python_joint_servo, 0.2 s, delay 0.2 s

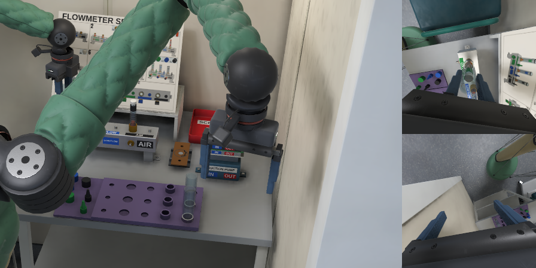R joints 121 14 53 130 49 91 26, 81 -649 565, 0 0 -100, 0 100 0, 110. L joints 112 25 -124 99 107 -64 143, 786 50 209, 0 0 -100, 98 -19 0, 33. Torso joints 764. Base. Camera -871 -811 1272, 82 20 -54, 28 -96 7
right.servo_j([2.111, 0.245, 0.922, 2.264, 0.864, 1.581, 0.455])
right.gripper.move(0.110)
left.servo_j([1.954, 0.440, -2.166, 1.733, 1.871, -1.110, 2.498])
left.gripper.move(0.033)
torso.move(0.764)
base.move(0.000, 0.000, 0.000)

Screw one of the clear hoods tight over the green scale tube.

left.servo_j([1.941, 0.442, -2.170, 1.735, 1.855, -1.095, 2.505])
left.gripper.move(0.027)
